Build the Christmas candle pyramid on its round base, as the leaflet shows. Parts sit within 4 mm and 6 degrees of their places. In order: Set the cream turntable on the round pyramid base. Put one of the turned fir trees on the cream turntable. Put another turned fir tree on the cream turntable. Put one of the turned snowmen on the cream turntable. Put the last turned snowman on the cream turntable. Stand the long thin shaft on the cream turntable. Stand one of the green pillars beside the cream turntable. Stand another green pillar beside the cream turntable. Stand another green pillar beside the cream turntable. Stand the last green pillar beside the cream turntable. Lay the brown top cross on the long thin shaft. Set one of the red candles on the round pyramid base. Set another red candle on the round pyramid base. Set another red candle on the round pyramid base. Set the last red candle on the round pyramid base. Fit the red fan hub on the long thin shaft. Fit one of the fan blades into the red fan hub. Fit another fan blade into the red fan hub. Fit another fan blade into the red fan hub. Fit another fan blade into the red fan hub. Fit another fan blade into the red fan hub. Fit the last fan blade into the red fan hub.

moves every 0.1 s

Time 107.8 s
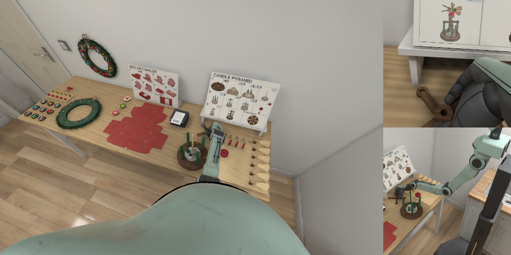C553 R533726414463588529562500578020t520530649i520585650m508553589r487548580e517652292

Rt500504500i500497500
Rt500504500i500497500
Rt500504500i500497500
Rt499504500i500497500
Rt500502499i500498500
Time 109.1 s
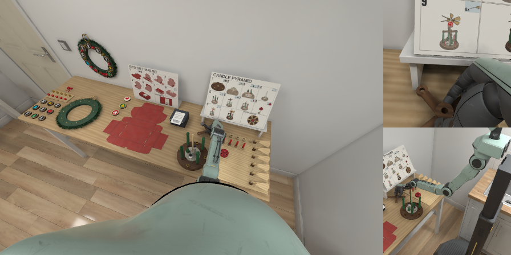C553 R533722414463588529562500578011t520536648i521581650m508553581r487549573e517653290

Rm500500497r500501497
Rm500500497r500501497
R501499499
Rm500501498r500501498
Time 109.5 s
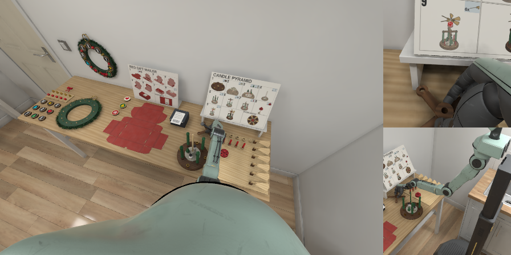C553 R533722414463588529562500578011t520536648i521581650m508553577r487550569e517653290

hold
hold
R498488496
R496475491500499500500
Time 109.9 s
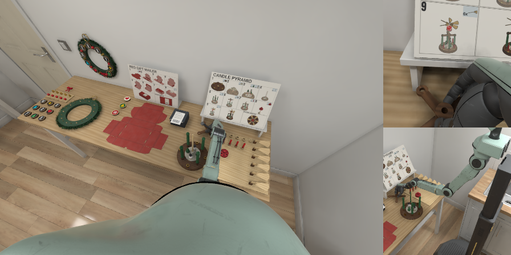C553 R532718412463588529562500578012t520536648i521581650m508554576r487551568e516654289

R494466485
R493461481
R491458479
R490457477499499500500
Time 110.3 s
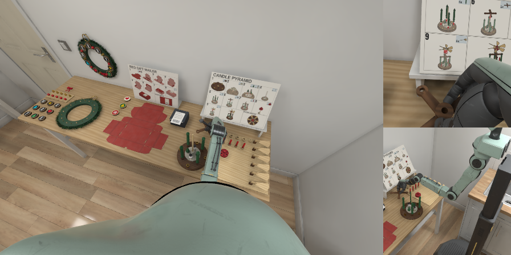C553 R529701404463588529562500578012t520536648i521581650m508554576r487551568e514658279

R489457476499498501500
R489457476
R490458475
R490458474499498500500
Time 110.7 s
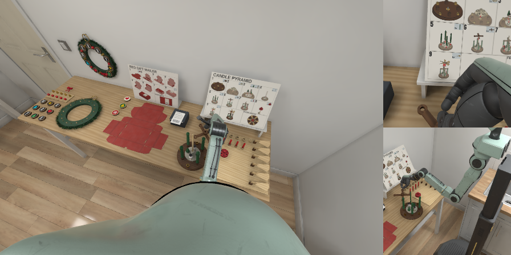C553 R525682393463588529561500579000t521550644i523566646m508554576r487551568e511660272

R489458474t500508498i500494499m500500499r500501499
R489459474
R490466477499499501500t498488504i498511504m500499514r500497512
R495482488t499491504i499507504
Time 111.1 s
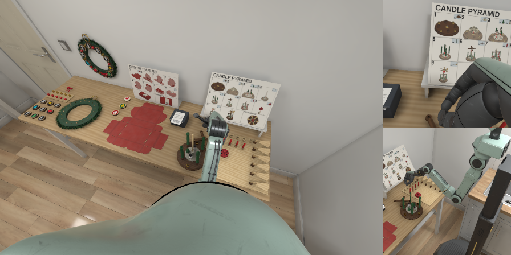C553 R520666383462588528560500580000t520546646i522571648m508552583r487549573e510661268

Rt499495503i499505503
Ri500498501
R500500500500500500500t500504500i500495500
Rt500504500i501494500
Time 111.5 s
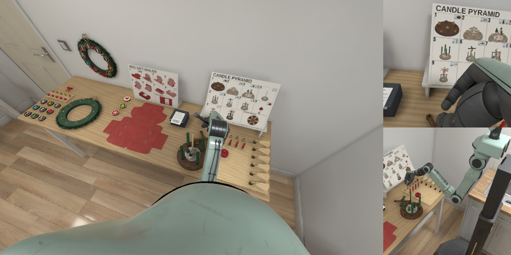C553 R520666383462588528560501580000t520545648i521571650m508553590r487548580e510661268

Ri501494500
R500500500t500498501i500498500
R501508504499500500500t500493501i499505500
R503518508498499500500t500489500i499510499
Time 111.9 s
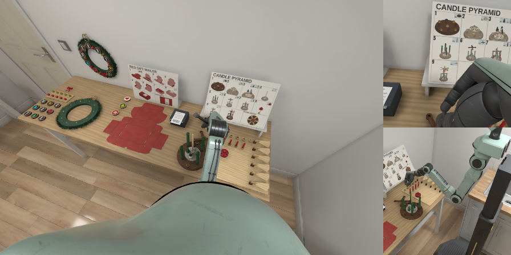C553 R521668384462589527560501580000t520543649i521570650m508553590r487548580e510661269

R504529511496499500500t500488500i499512500
R505538514495499500500t500488500i499512500
R506543516494498500500t500488500i499511500
R506545516494498499500t500489500i499511500
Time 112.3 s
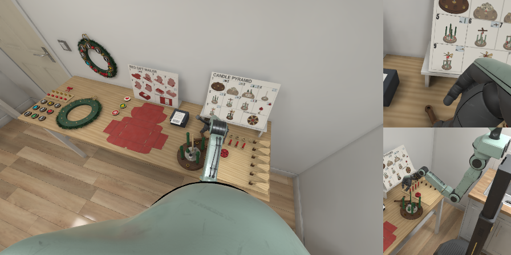C553 R523685390461590518557509581021t520528649i520584650m508553590r487548580e511660272

R506545516494498499500i499507500
R506546515494498499500
R506545515495499500500
R505545514495499500500
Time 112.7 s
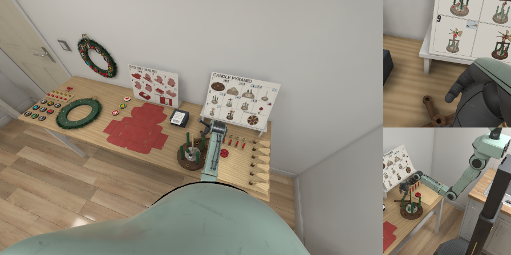C553 R525705396461592508555516582029t519523649i520589650m508553590r487548580e514658280

R504539511496499499500
R502531507497499499500
R501518504498500499500
R500506501
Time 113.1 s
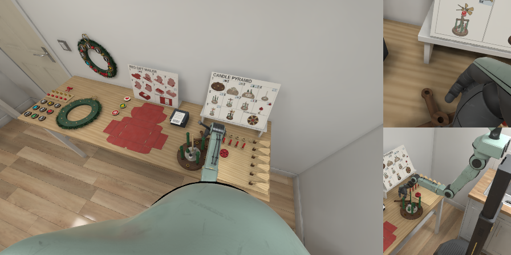C553 R526717399461592503554520582029t519523649i520589650m508553590r487548580e515655286

hold
R500500499
hold
R500505499
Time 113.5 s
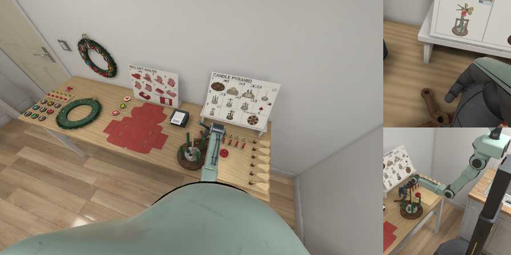C553 R526717399462592504554519582029t519523649i520589650m508553590r487548580e515655286

R498512497t500503500i500499500
R497514496t500506500i500495500
R498513497501500500500t500507500
R499509498t500506500i500494500
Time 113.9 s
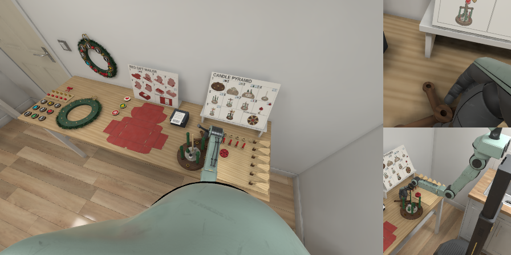C553 R525723397462592504554519582021t520529649i520585650m508553590r487548580e514656285

Rt500505500i500494500
Rt500504500i501494500
Rt500505500i501494500
Rt500501500i500498500
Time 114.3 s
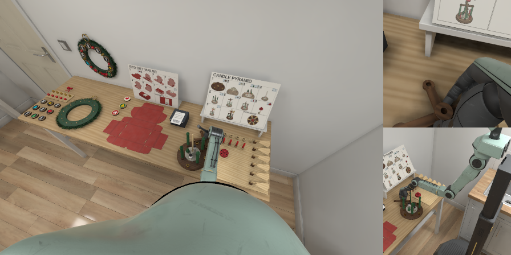C553 R525723397462592504554519582015t520532649i521580651m508553590r487548580e514656284

Rt501509497i501490497m500500498r500501498
Rt501518495i502482495m500499496r500500496
Rt502524493i504477493
Rt502523493i504479493m500500496r500500496
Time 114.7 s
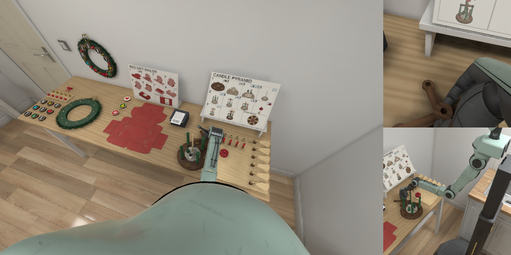C553 R525723397462592504554519582013t519534649i521578650m508552586r487548576e514656284

Rt502524493i503478493m500500496r500500497
Rt502519495i502482495m500500496r500500497
Rt501512497i501489497m500500496r500501497
R500496500t501510498i501490498m500500496r500501497
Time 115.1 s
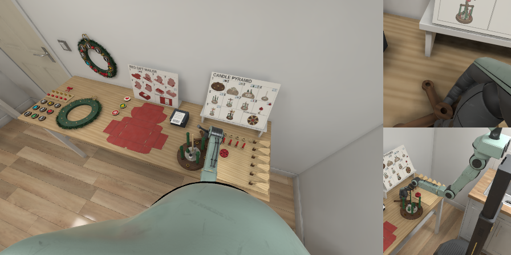C553 R525723397462592504554519582013t519534649i520579650m508553581r487549572e514656284

R500492500m500500496r500501497
R500489500m500500496r500501497
R500488500m500501497
R500491500
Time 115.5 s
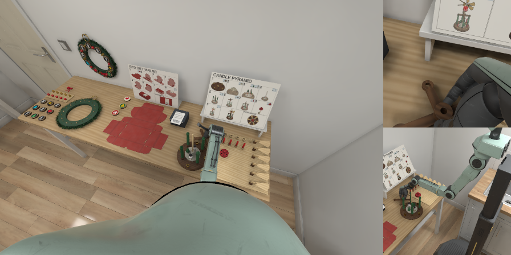C553 R525718397462592505554519582014t519533649i520579650m508553577r487550569e514656284

Rt502511497m500501499r500502499
hold
hold
R500487500500499500500
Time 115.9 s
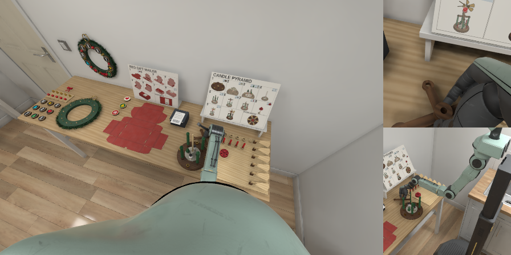C553 R525718397462592504554519582014t520533648i520579651m508554576r487552568e514656284

R500472500501498499500
R499458499502497499500t501511497i502488496
R498450497502497499500t501514497i502485496
R497446496502497499500t501516496i502483495
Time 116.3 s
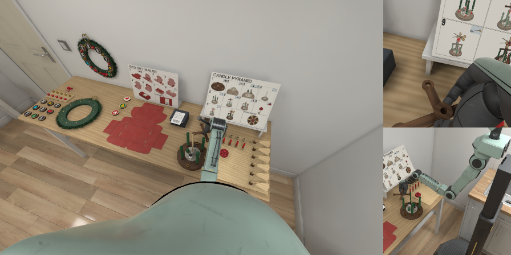C553 R525698396463593506551515584014t520533649i520578650m508554576r487552568e514656283

R495446495502496499500t502519495i503482495
R493446492503495499500t502521494i503480494
R491447489503495498500t503523493i504478493
R487450483503495498500
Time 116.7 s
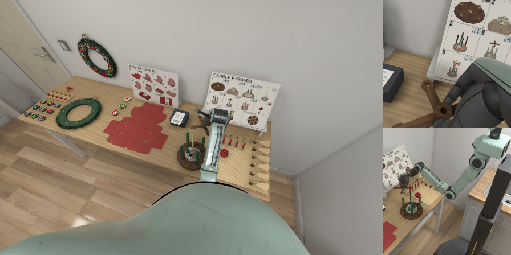C553 R522675392466594509546509588013t520534648i521578650m508554576r487552568e514656283

R483454478504495499500t502523493
R477462471504494499500
R473471466504493498500
R475483468504493498500
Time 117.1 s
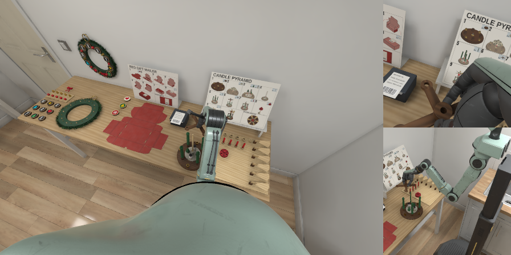C553 R512659380468594513539501592013t519534648i521578650m508554576r487552568e511659277

R479493475503495499500
R488498486502497500500
hold
Rt503519495i502480494
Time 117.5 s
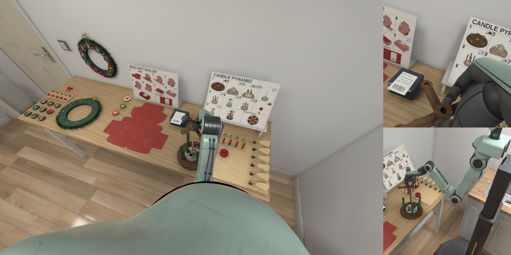C553 R508658375468594514536498593013t519534648i521578650m508554576r487552568e509661270

Rt503512497i501487496m500500499r500500499
Rt502510498i501490497
hold
R499501496
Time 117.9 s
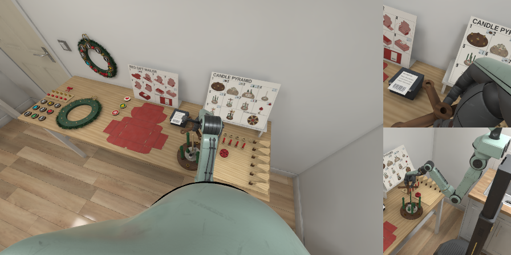C553 R508659375468594514535498594014t520533649i520578650m508554575r487552567e509661271

R497502491499500500500
R496502487
R495501485
R495501485
